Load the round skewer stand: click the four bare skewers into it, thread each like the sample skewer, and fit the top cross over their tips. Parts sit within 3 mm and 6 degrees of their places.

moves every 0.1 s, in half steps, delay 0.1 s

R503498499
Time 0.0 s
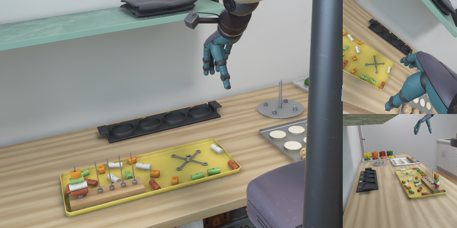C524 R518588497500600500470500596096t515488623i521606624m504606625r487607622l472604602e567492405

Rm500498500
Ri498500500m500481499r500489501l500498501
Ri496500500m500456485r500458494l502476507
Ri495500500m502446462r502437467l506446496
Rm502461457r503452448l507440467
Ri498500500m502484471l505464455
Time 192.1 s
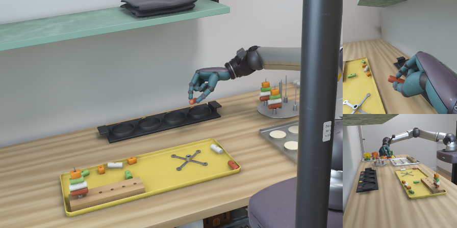C524 R508629569444570456419466549003t515534624i516559626m507543569r490541561l479540556e611590511

R636480578503536497500l500499501
R635480580503536497500t500504499i500496499m500500501
R636480578506538496500t501505499i501495499
R634480578506538496500m500500499r500500499l501500499
R634480578506540494500l501501499
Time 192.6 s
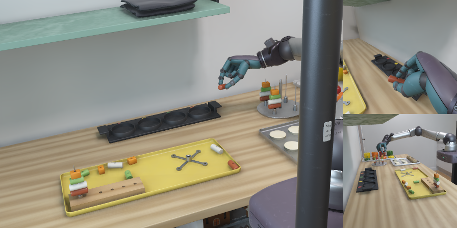C524 R534625585436572472433466566003t515534624i516559626m507543570r490541562l478539556e621588504

R634480578507540492500t500504499e530492474
R634482578508542490500i500497499
R634482578508542490500t500503499
R634484578508544488500i500498499m500500501r500500501l500500501
R632486577507546486500
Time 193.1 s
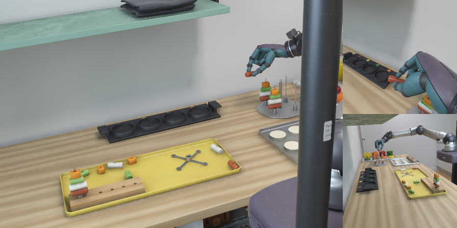C524 R558622600435576491449466579003t515534624i516559626m506544569r490541561l479540555e627585499

R632488577508548484500t500504499i500496499m500500501
R631498574508548482500t501505499i501495499
R627510573509548480500m500500499r500500499l500500499
R610526563506542481500
R579542546505532485500t500504499
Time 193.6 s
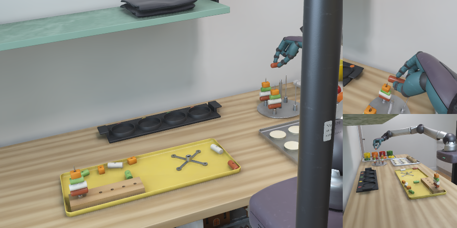C524 R587622617446583515474466590002t515534624i516559626m506544570r490541562l478540556e628582497

R546544526504520489500t500503499i500496499
R521532512i500497499
Rt500502499m500500501r500500501l501500501
R503504499t500502500i500498500
Rt500504499i500497499
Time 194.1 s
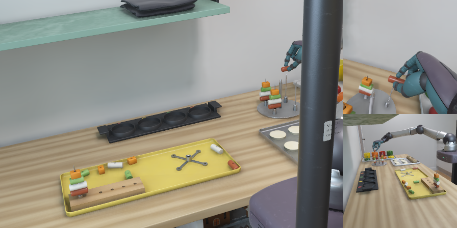C524 R595628622453585523482466592003t515533624i516559626m506544570r490541562l479540556e627584498

Rt501505499i501496499
hold
Rt500504499
Rt500503499i500497499
R495498496
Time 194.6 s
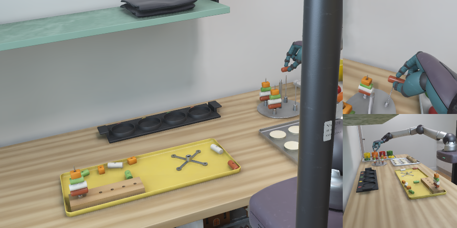C524 R595629622453585523482466592003t515534624i516559626m506544570r490541562l479540556e627584498

Rt500502500m500500501r500500501l500499501
R495498496t500503500
hold
hold
Ri500498500
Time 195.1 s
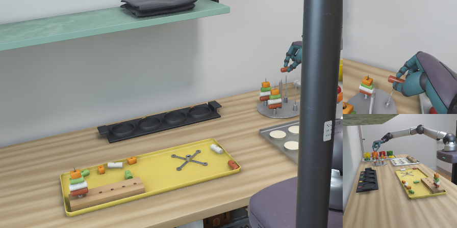C524 R595629622453585523482466592003t515533625i516559626m506544571r490541563l479539557e627583498

hold
Rm500500501
R499500497501502503500t501502499r500500501
R496506499502506507500l500500501
R496514499504506508500
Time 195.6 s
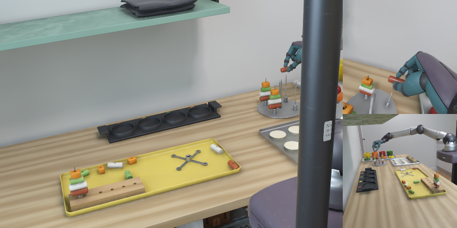C524 R594629622453585523483465592003t515533625i515560626m506544572r490541564l479539557e627583498

R496520499
R497526497t500502500
R499534497m500500501
R499554497
R499576497
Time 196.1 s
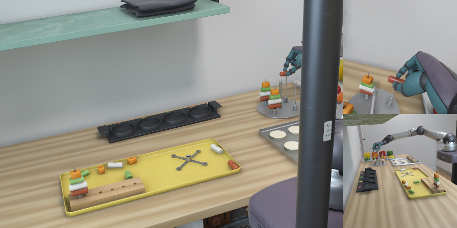C524 R594634622451583525486464592003t515533625i516559626m506544573r490541564l478539558e629586498

R499592497
R499596497
R499582497
R499562497i500498499
R499538497t500501500i500499500
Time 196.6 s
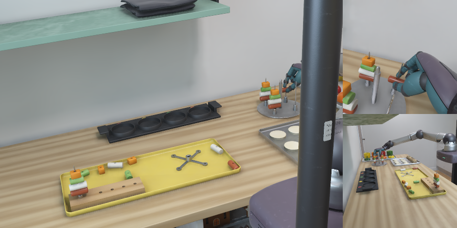C524 R594651622451583525486464592003t515533625i516559626m506544573r490541564l478539558e631596499

Rt500499500i500501500
Rt500497500i500503500
Rt500495500i499505500
Rt500494500i499507500r500500501
Rt500497499m500500501l500500501
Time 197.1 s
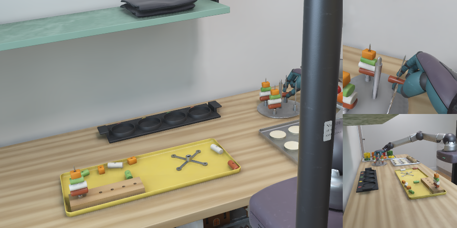C524 R594654622451583526486464592009t515529625i515563626m506544573r490541564l478539558e631600499

Ri500502499
Rr500499501
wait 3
R499470497
R499440497
R499400497
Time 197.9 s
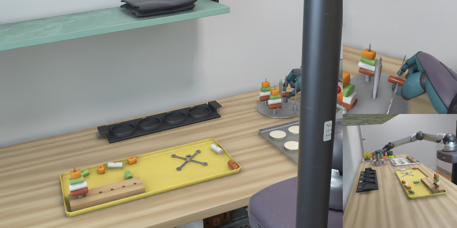C524 R594654622451583525486464592013t515527624i515566625m506544574r490540566l478539559e631599499

R497374497
R487358494501500498500t500504499i500497499m500500499r500501499l501500499
R472354488499502496500t500499500i500501500m499500500r499500500l501500500e479402482
R446362477499502491500t500503500i500497500m500500499r500500499
R420374468499504485500m500500497r500500498l500500498
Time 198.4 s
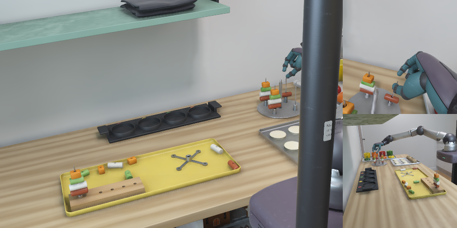C524 R593632622451584526486463592010t515529624i515565625m506544574r490540565l479539559e629584497

R399390457500506481500r500500497
R384404450501508479500t500499500i500502500m500500502r500500501l500500501
R377420441501510479500m500500502
R372432435501512479500m500500502
R370446428500514481500m500500501
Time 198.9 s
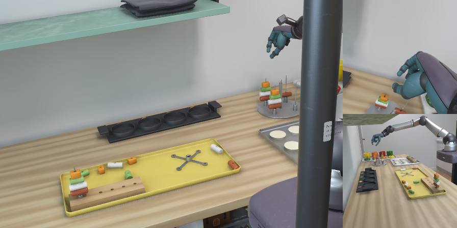C524 R575611615462589527486465593009t515530624i515565625m506544573r490540565l479539559e617559491

R368456423500516481500
R369466419500516483500
R370472417500516483500
R372478418500516483500e334430428
R374484419499516485500e345448428
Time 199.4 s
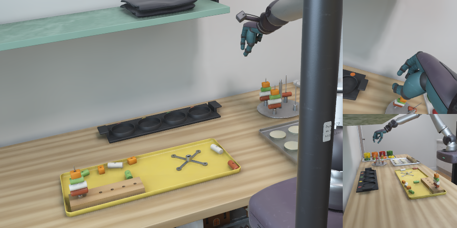C524 R550603601476593529491468594010t515529624i515565625m506544574r490540566l479539559e589536480

R374490417500516487500e363464432
R372498416499516489500e377478435
R372504416499516489500e390488439
R370510416499516489500
R370516416499516491500
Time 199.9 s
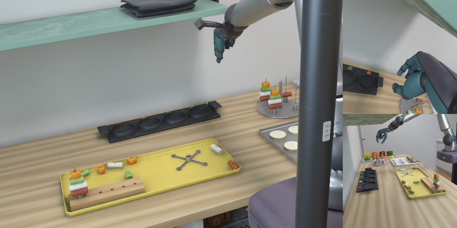C524 R528602587487594530496469595010t515529624i515565625m506544574r490540566l479539559e562528467

R370524416498514493500
R372532416498512493500
R377538416499510496500
R379544414499510496500
R384548414499508497500
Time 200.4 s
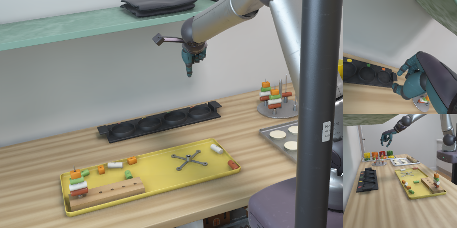C524 R500608570496595530504470595010t515529624i515565625m506544574r490540566l479539559e546529459

R384554414498508499500
R388560413
R392566414497504501500
R394570413
R398572414497502503500
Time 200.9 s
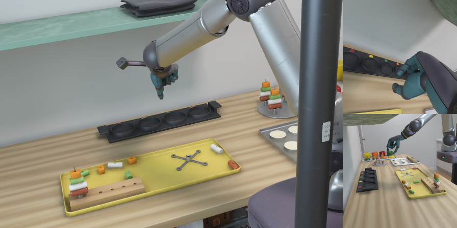C524 R478618554498596529509471595010t515529624i515565625m506544574r490540566l479539559e532534456

R400578415498500506500
R405582415498500506500
R408588418497500508500
R415594422
R423602429497498508500
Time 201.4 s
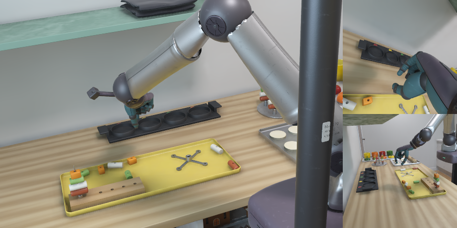C524 R458634538496596528510473596010t515529624i515565625m506544574r490540566l479539559e519542452

R443598445
R462584462
R482556479
R493530489
hold
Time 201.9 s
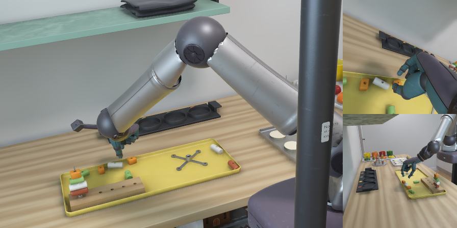C524 R446651528493596527510474596010t515529624i515565625m506544574r490540566l479539559e507553450

hold
R503500499
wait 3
R504498501
R506498502
hold
hold
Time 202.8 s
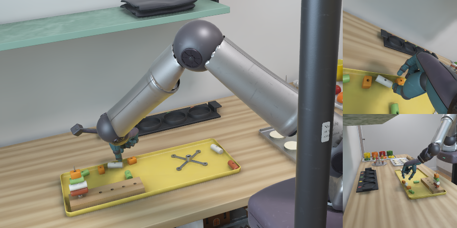C524 R446653528493596527510474596010t515529624i515565625m506544574r490540566l479539559e506554450

hold
hold
R487506500
R472514501
R470526502
R477532500499500502500
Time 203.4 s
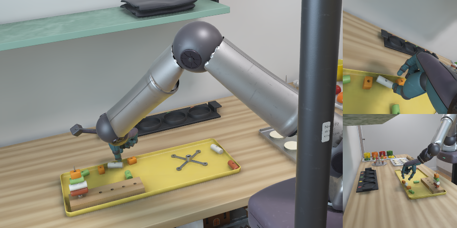C524 R445653528493596527510474596010t515529624i515565625m506544574r490540566l479539559e506555450

R490534499
R496530499
R501522498
hold
hold
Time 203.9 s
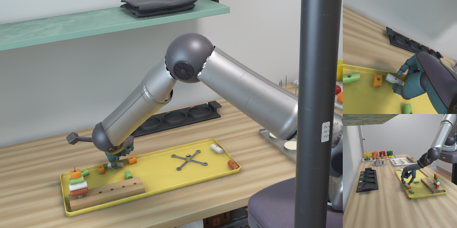C524 R441660529492596526510474596010t515529624i515565625m506544574r490540566l479539559e502560451

Rt500504501i500497501
hold
Rt500504500i500495500
Rt500504499i500495499
Rt501505498i501494498m500500497r500500498l500500498
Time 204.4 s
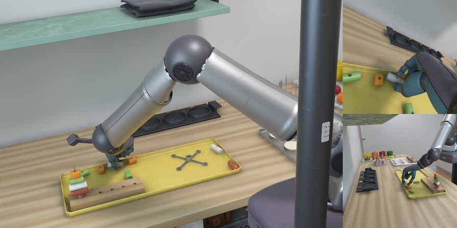C524 R441661529492596526510474596005t515532625i515562626m506544574r490540566l479539559e502561451

Rr500500497
Rt500504499m500500497r500500497l501500497
Rm500500497r500501498l501501498
Rr500501498
Rm500500498l500501499
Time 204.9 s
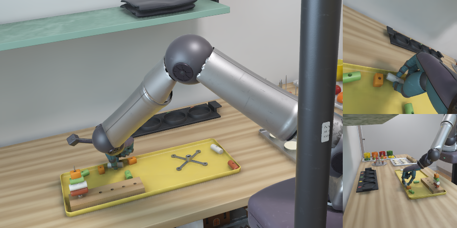C524 R441661529492596526510474596003t515533624i516560625m507544570r490540562l479539556e502561451

hold
R503494499
R504472499
R507444504500498500500
R521412520501494498500e544446513
